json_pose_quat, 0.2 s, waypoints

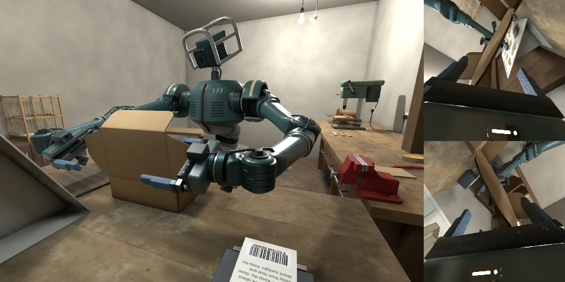R 622 -48 162, -11 99 -1, -89 -10 44, 110. L 597 169 162, 11 -99 0, 90 10 -43, 110. Base. Camera 906 464 298, -85 -47 -23, -48 88 -1
{"right": {"position": [0.622, -0.048, 0.162], "rotation": [0.337, -0.409, 0.581, 0.617], "gripper": 0.110}, "left": {"position": [0.597, 0.169, 0.162], "rotation": [0.408, 0.346, 0.618, -0.576], "gripper": 0.110}, "base": [0.000, 0.000, 0.000]}

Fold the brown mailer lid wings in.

{"right": {"position": [0.621, -0.047, 0.162], "rotation": [0.337, -0.408, 0.583, 0.617]}, "left": {"position": [0.596, 0.167, 0.162], "rotation": [0.409, 0.346, 0.618, -0.576]}}
